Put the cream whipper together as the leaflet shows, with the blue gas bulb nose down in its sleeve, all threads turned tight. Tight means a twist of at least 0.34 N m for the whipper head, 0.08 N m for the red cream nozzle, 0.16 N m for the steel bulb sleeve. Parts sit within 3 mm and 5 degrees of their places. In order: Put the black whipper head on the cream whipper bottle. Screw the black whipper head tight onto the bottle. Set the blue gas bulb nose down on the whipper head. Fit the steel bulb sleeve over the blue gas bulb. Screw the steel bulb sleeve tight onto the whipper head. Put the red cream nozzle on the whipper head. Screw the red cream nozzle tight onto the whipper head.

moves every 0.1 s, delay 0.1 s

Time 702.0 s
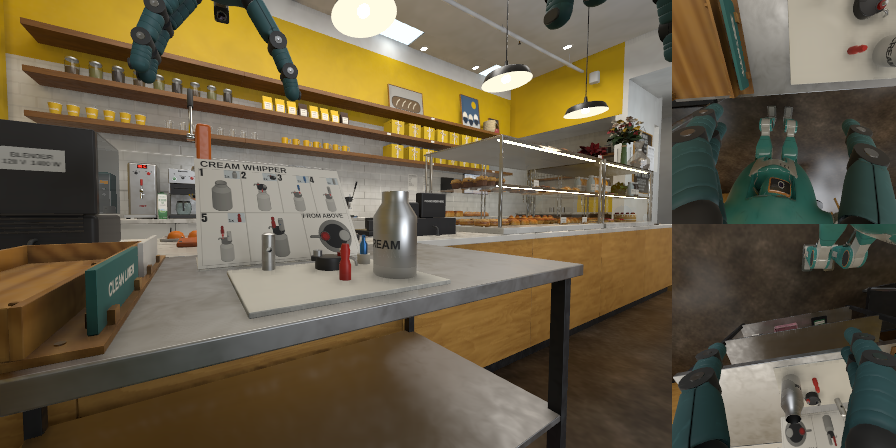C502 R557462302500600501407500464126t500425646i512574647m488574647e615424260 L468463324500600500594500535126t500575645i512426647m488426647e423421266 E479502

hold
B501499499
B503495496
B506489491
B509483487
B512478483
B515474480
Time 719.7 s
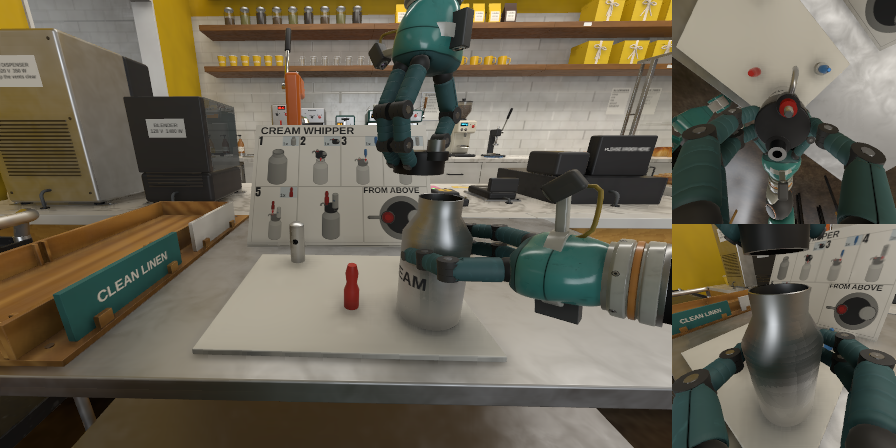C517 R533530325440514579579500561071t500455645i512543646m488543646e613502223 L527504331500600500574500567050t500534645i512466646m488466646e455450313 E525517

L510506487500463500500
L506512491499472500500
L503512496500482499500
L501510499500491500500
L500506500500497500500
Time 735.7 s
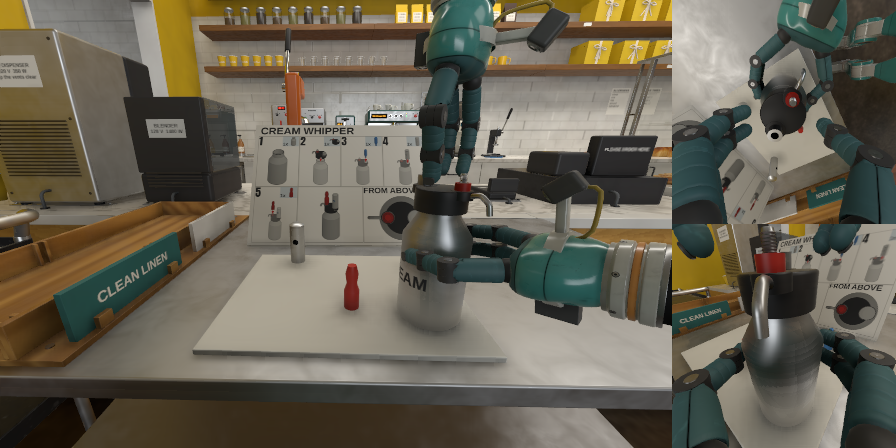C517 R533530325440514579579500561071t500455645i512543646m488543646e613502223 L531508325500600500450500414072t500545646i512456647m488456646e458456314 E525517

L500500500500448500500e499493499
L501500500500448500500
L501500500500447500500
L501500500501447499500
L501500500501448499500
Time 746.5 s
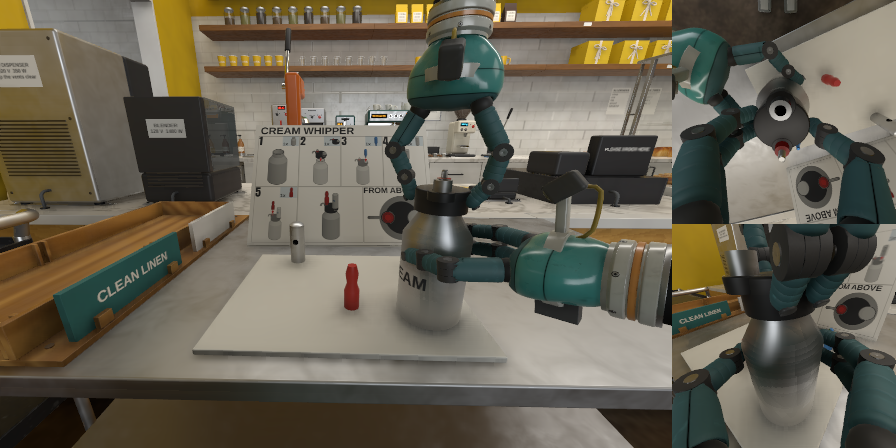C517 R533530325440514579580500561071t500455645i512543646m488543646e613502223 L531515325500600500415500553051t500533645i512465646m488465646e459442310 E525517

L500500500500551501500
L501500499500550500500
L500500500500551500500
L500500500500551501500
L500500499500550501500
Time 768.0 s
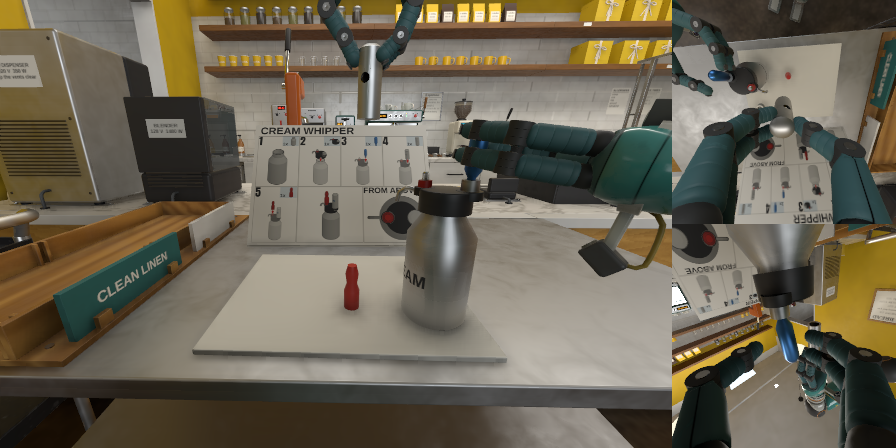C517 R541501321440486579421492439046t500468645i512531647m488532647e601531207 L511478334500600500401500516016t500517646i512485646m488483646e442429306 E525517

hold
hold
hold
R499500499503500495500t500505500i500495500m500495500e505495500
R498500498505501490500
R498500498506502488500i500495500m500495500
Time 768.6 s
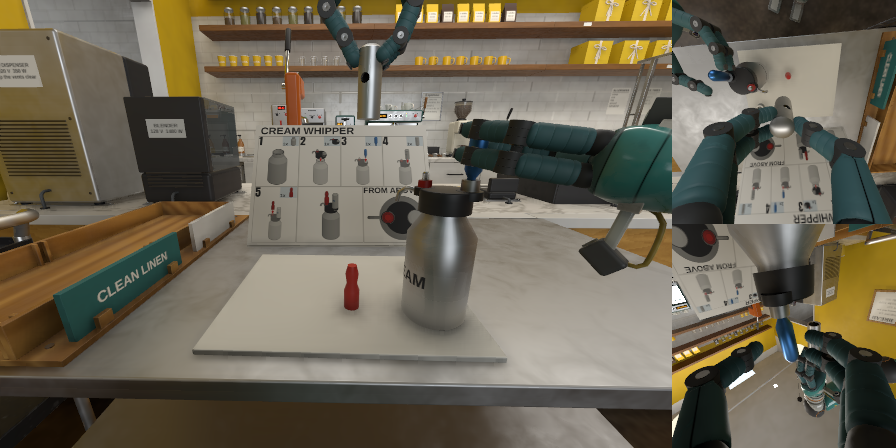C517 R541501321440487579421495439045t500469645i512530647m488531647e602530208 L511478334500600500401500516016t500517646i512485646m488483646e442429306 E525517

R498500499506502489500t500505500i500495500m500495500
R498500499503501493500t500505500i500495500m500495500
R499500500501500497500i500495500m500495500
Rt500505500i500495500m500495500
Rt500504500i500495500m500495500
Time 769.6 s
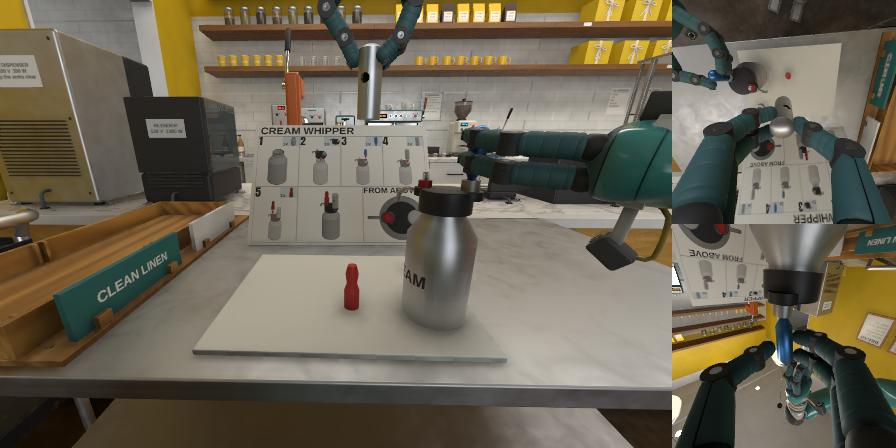C517 R540501320440490579420512441017t500482645i512517647m488517647e605527208 L511478334500600500401500516016t500517646i512485646m488483646e442429306 E525517

Rt500501499i500497499m500498499
R500500500498500500500t500504498i500495498m500496498
R500500501496500501500t500507497i500492498m500494497
R501500502495500501500t500508497m500493497
R501499502495500501500t500508497
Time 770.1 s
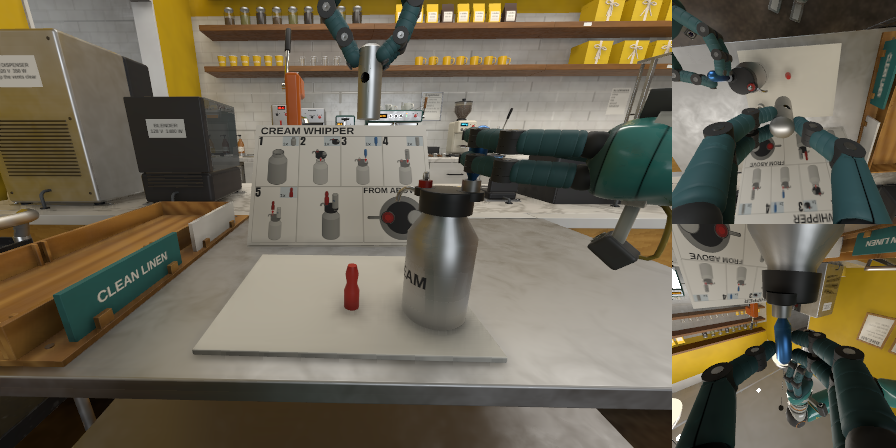C517 R540501320440492580420510441014t500484645i512515646m488515647e605526208 L511478334500600500401500516016t500517646i512485646m488483646e442428306 E525517

R501499502494501501500
R500499502494501501500
R500500502495500501500
R500500502496500501500
hold
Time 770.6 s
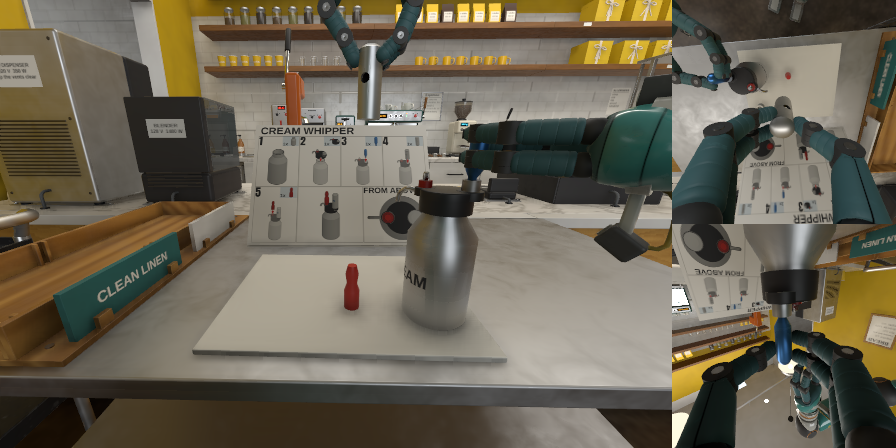C517 R540501321440499580420502440013t500484645i512515647m488514646e605526210 L511478334500600500401500516016t500517646i512485646m488483646e442429306 E525517

hold
R500500500
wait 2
R500500501499500500500t500516493i500487495m500487495
R500500501498500499500t500527486i500478490m500478490
R500500501498500499500t500532480i500473486m500473486
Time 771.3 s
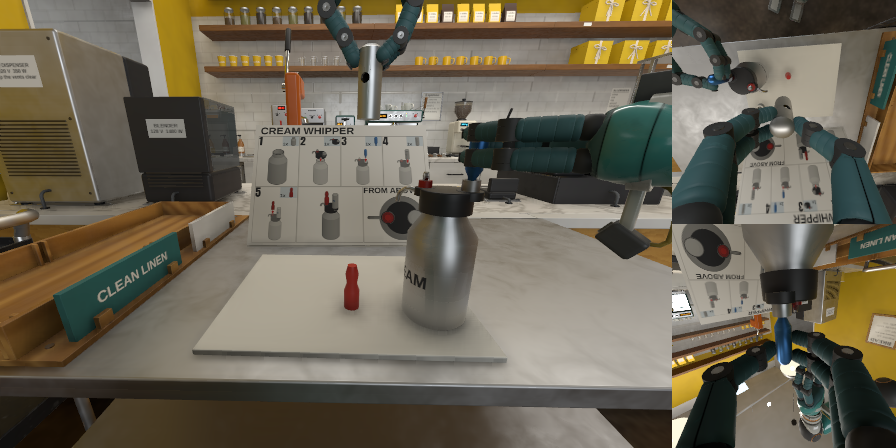C517 R540501322441501580420500441012t500485645i512514647m488514646e605526211 L511478334500600500401500516016t500517646i512485646m488483646e442429306 E525517

R500500501498500499500 Li500505498
R500501501498500499500t500532481i500473486
R499503500t500531481
R500505500
R500506500
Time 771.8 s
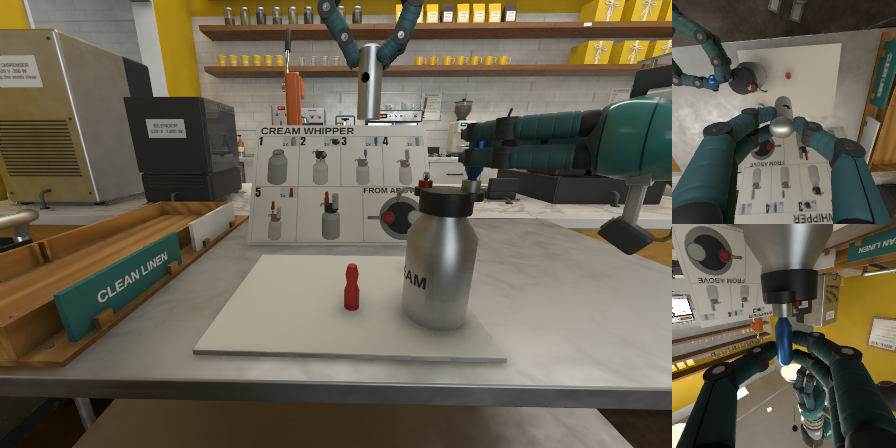C517 R540501322441504580420500441011t500486644i512514646m488514646e605525212 L511478334500600500401500516016t500517646i512484646m488483646e442429306 E525517

R500507500
hold
R500505500
R500503500
hold
R500503500
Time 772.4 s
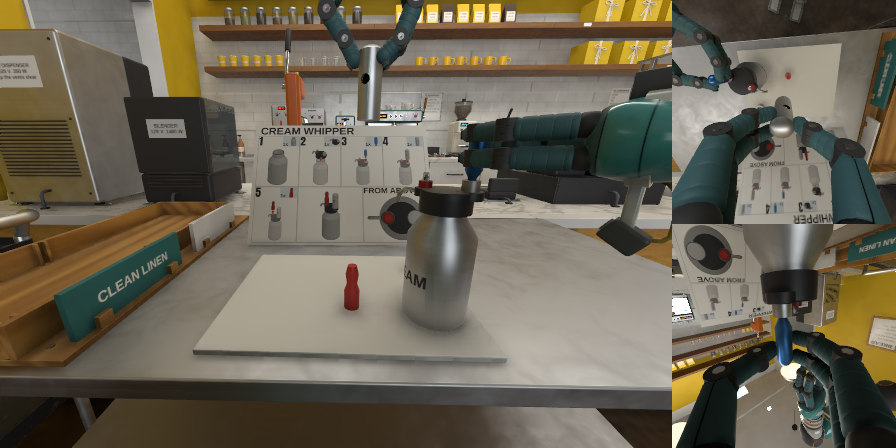C517 R540501322441504580420500441011t500486644i512514646m488514646e605525212 L511478334500600500401500516016t500517646i512484646m488483646e442429306 E525517

hold
R500502500
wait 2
R500504500
R500506500
R500507500
R500509500
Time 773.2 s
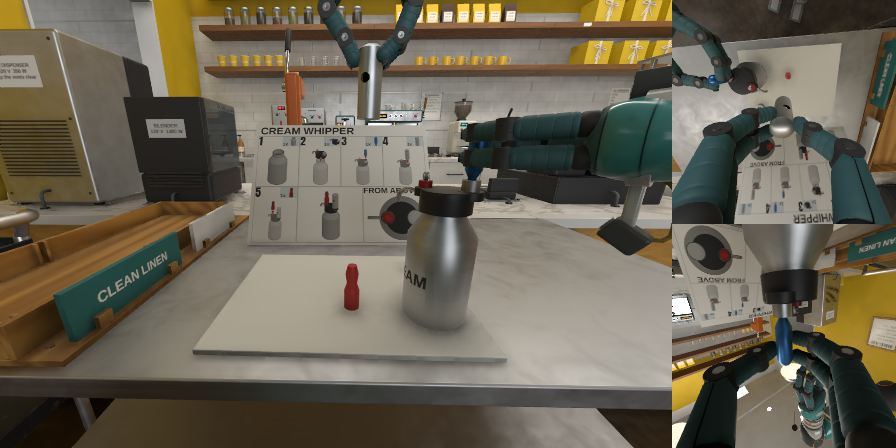C517 R540501322441503580420500441011t500486644i512514646m488514646e605525211 L511478334500600500401500516016t500517646i512484646m488483646e442428306 E525517

hold
R500510500
hold
hold
R500507500
R500504500
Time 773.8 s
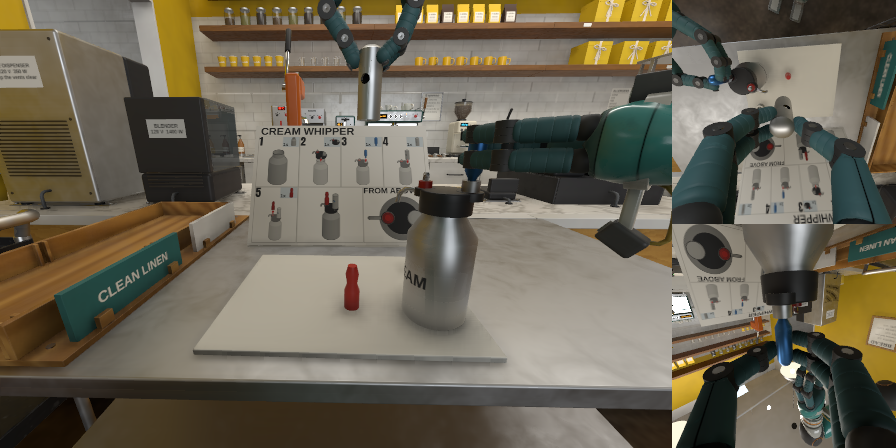C517 R540501322441503580420500441011t500486644i512514646m488514646e605526211 L511478334500600500401500516016t500517646i512484646m488483646e442429306 E525517

hold
R500503500
hold
Rt500530482i500472485
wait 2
R500505500
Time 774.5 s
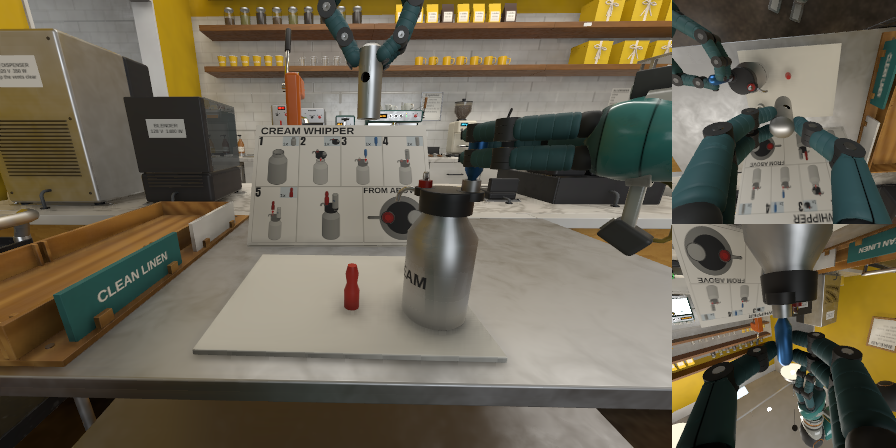C517 R540501322441504580420500441011t500486644i512514646m488514646e605525211 L511478334500600500401500516016t500517646i512484646m488483646e442428306 E525517

R500508500
R500509500
R500511500
hold
R500512500
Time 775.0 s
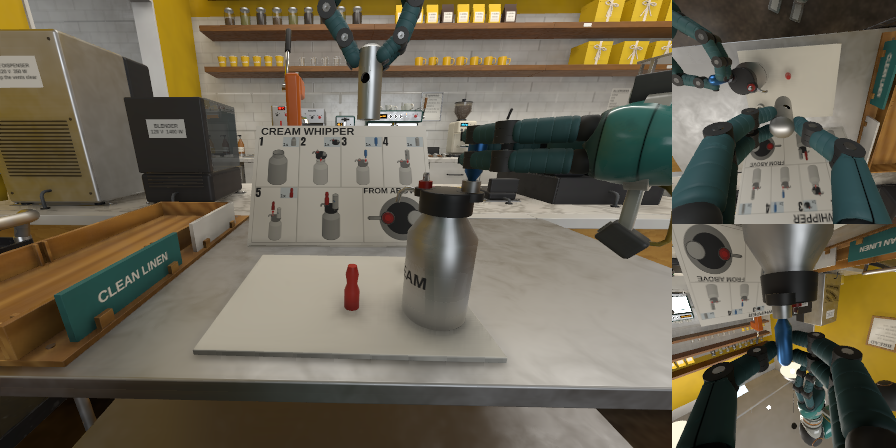C517 R540501322441503580420500441011t500486644i512514646m488514646e605525211 L511478334500600500401500516016t500517646i512484646m488483646e442429306 E525517

hold
hold
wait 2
R500507501
R500503501
R500502500 Lt500491496i500504499m500508497
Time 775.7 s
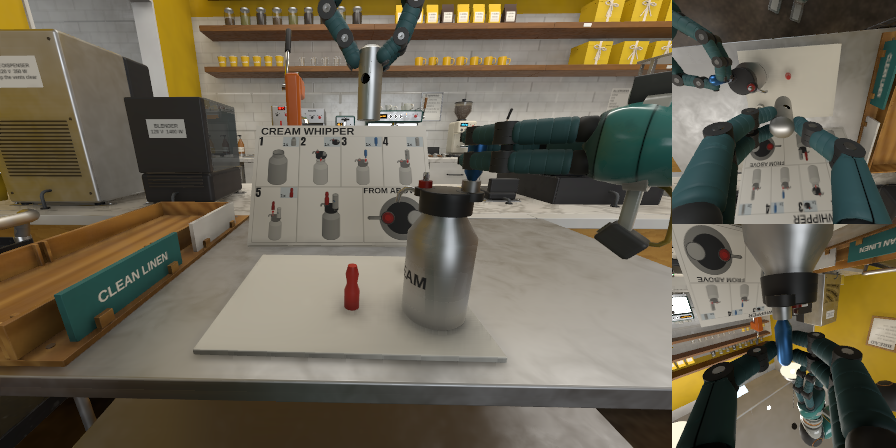C517 R540501322441503580420500441011t500486644i512514646m488514646e605525211 L511478334500600500401500516016t500517646i512484646m488483646e442429306 E525517

R500501500
hold
hold
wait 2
R500501500500500499500t500524488i500478490m500479491
Rt500508497i500492498m500493498
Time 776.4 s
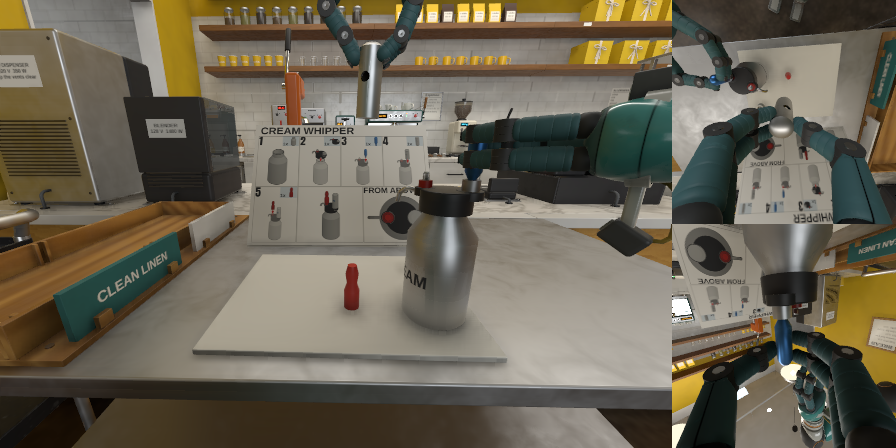C517 R540501322441504580420500441011t500486644i512514646m488514646e605525212 L511477334500600500401500516016t500517645i512484647m488483646e442428306 E525517

Rt500499500i500501500m500501500
Rt500498500i500502500m500502500 L501501500
R501501499t500497500i500503500m500503500 L505500498
R502500498t500497500i500504500m500504500e500502497 L512498495
R506498493499500501500t500486500i500513499m500512499e502502493 L522494491500499500500
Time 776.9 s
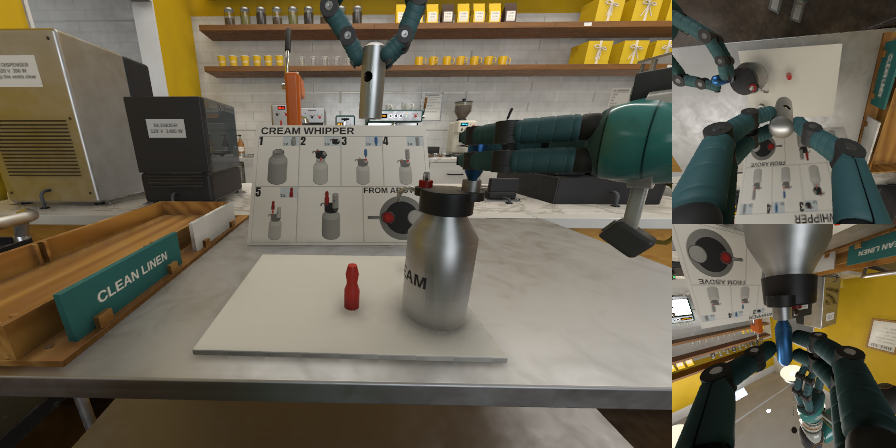C517 R540502322441505580420501441017t500483645i512517647m488517647e605525211 L512477333500600500401500516016t500517645i512484647m488483646e442428306 E525517

R509498488498500503500t500479501i500520500m500520500 L531491487
R512499485494500508500t500473501i500526500m500526500 L539490484500498500500
R512501484489501515500t500472500i500528500m500528500 L542491482
R511504485482502523500t500475500i500526500m500526500 L538498484500499500500
R509507487476502529500 L531505487500499500500
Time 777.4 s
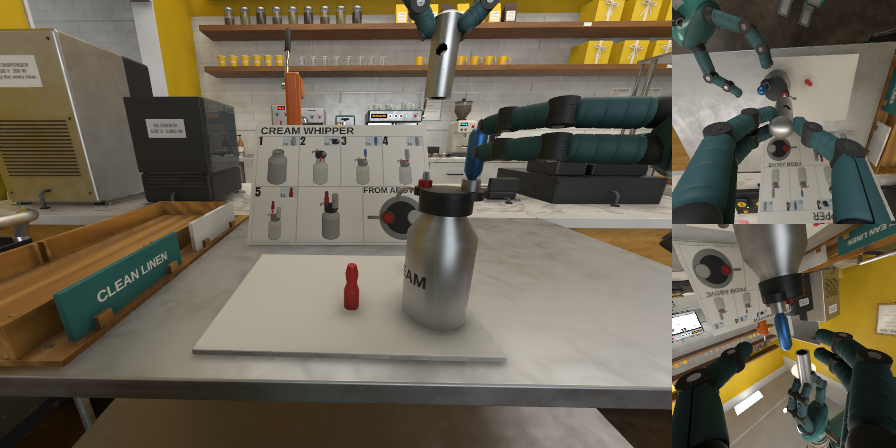C517 R546501315441505580421480443078t500452646i512547647m488546647e607526205 L530473325500600500401500513016t500517645i512484647m488483646e458427302 E525517

R506509489473503532500i500509499 L521511492
R505511491473503533500 L512513496500499500500
R505513492473503534500 L505510498
R505514493473504535500m500501500e486516489 L501506499
R503515494472504535500e485516490
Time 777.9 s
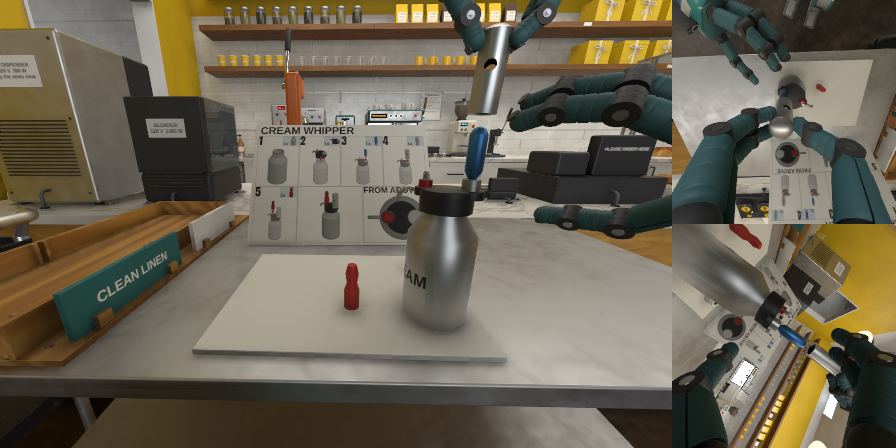C517 R549507309441508580452417472103t500440646i512559647m488559647e604532197 L539478322500600500401500512016t500517645i512484647m488483646e468429301 E525517

R502515494472504534500
R502515495473504533500 L500500501
R502517496473505534500 Lt500492497i500506498
R502517497473505534500
R501516498472505534500
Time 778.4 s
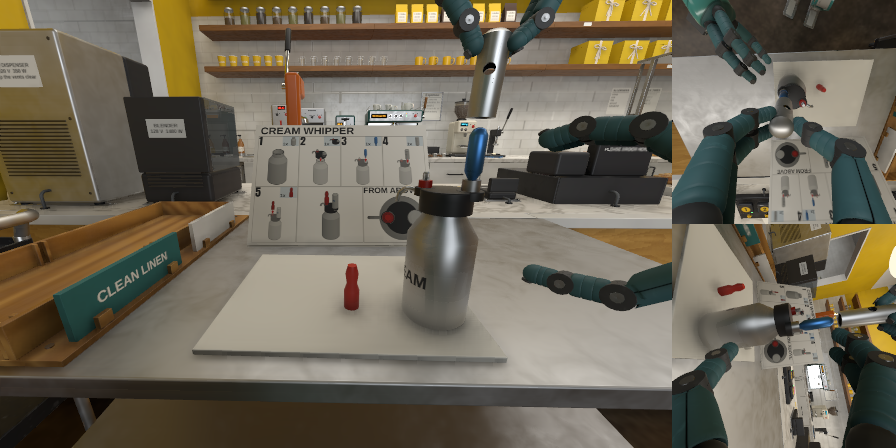C517 R550515306441510580513403521103t500439646i512560646m488560647e597539192 L538478322500600500401500512016t500517645i512484647m488483646e467429301 E525517

R499516499472505534500
R499516500473505534500
R498516501473506534500
R497515503473506533500
R495512505475505531500e483509505
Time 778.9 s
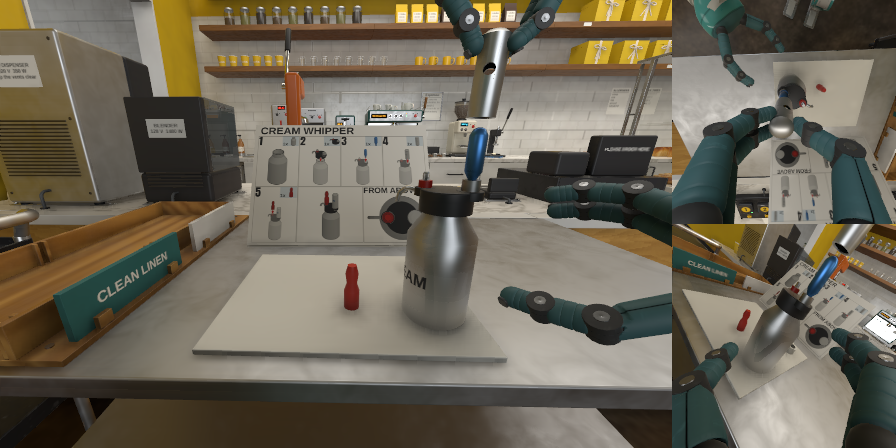C517 R550524306442513580567451556103t500439646i512560646m488560647e589545190 L538478322500600500401500512016t500517645i512484647m488483646e467429301 E525517

R494510506478505528500
R495506506483504520500
R497503504489503513500
R499501502
R500501501499500502500
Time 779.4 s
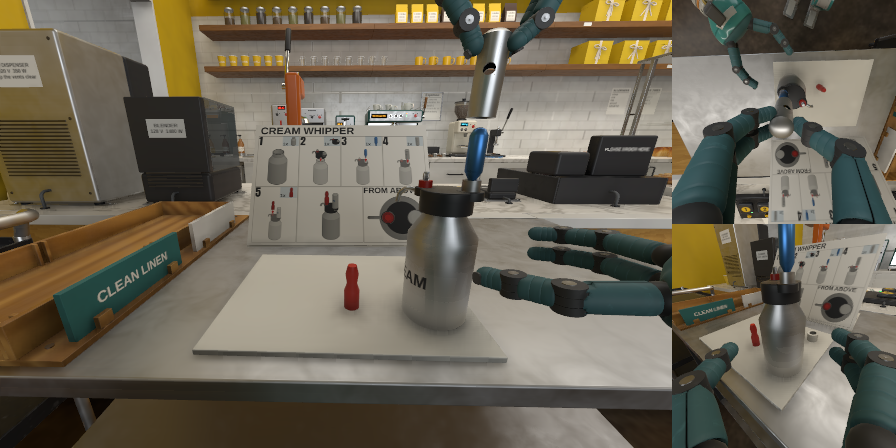C517 R548528309442514580581499559103t500439646i512560646m488560647e583548193 L538478322500600500401500512016t500517645i512484647m488483646e467429301 E525517

R500500500
R500500500500500500500
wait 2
R496500504 L499501500500500499500
R492501509 L498502500500500498500
R488503515 L498505500499500497500
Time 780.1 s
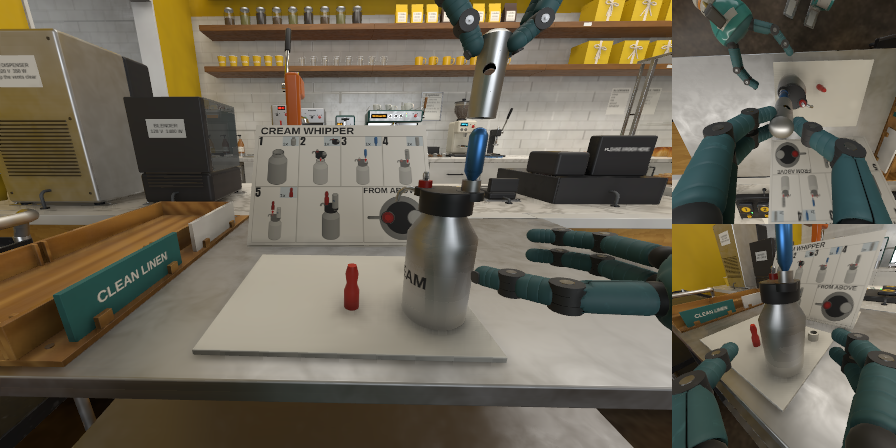C517 R547528310441514580581500559103t500439646i512560646m488560647e582548194 L538479322500600500401500512016t500517645i512484647m488483646e467429301 E525517

R485504519 L498508500
R483504522 L499512500500500499500
R483504522 L500515500
R486503519 L500516500
R488503516 L500516500
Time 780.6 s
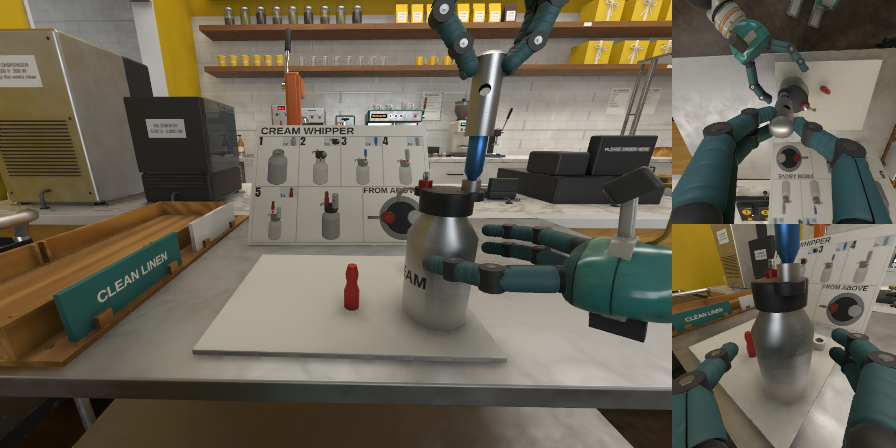C517 R540530320441514580581500559103t500439646i512560646m488560647e578548203 L538484322503600500401503512016t500517645i512484647m488483646e464431303 E525517

R492502511 L500515500
R496501506 L500515500e498503502
R498500502 L500513500e499502501
L500509500
L500504500
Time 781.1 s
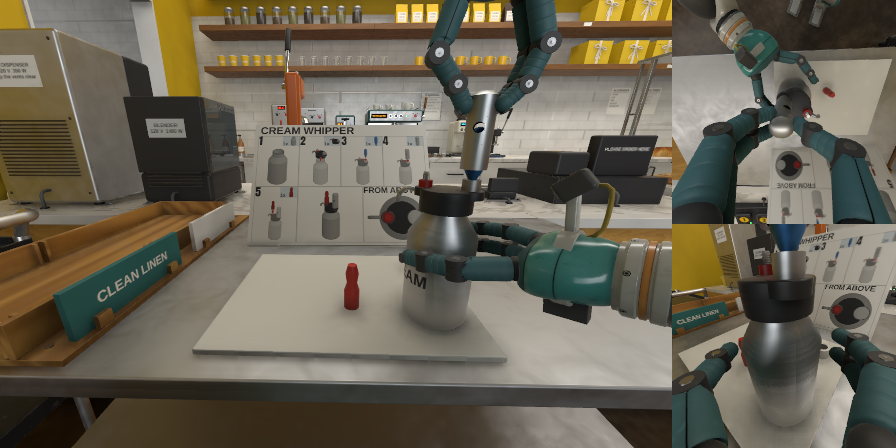C517 R536531325441514580581500559103t500439646i512560646m488560647e575548208 L538492322503600500401503512016t500517645i512484647m488483646e463433305 E525517

L500503500
hold
hold
hold
Rt500505500i500495500m500495500 L500500500t500484494i500513496m500515494
L501501500t500473486i500522491m500524489
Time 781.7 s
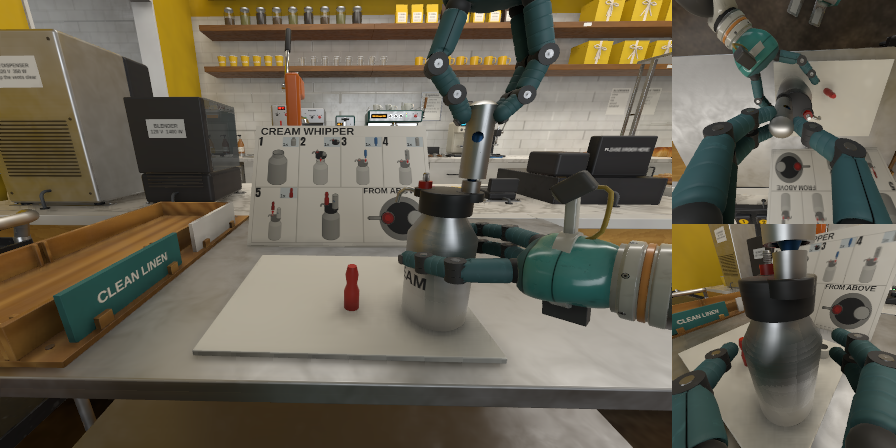C517 R536532327441514579580500560103t500439646i512560646m488560647e576549210 L538494324503600500401503511016t500517645i512484647m488483646e464435306 E525517

Ri500494500 L501502500t500467480i500526487m500529485
Rt500502500i500494500m500495500 L500503501t500467480i500526487
Rt500502500i500494500m500495500 L500503501
Ri500494500m500495500 L500503500
Rt500503500i500494500m500495500 Lt500468481
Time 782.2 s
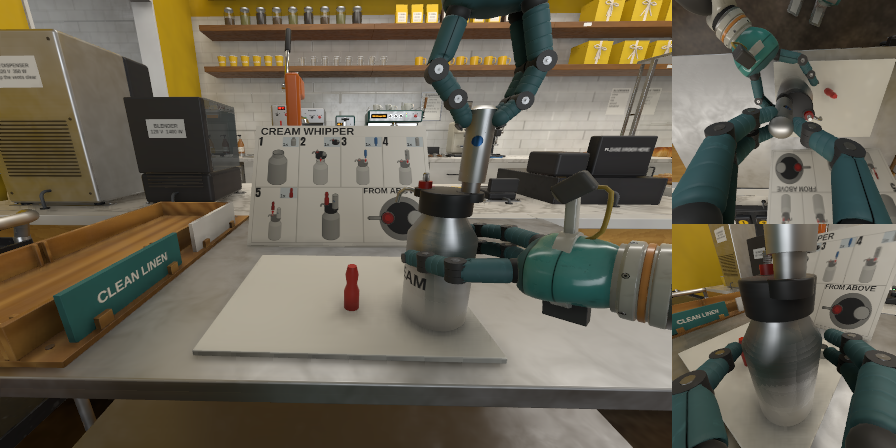C517 R536532327441514579580500560090t500445646i512551646m488552647e576549210 L539496324503600500401503511014t500515645i512485646m488484646e464435306 E525517

Rt500503500i500494500m500495500
Rt500504500i500495500m500495500
Rt500504500i500494500m500495500 L500500500
Rt500504500i500495500m500495500
Rt500504500i500499500m500495500
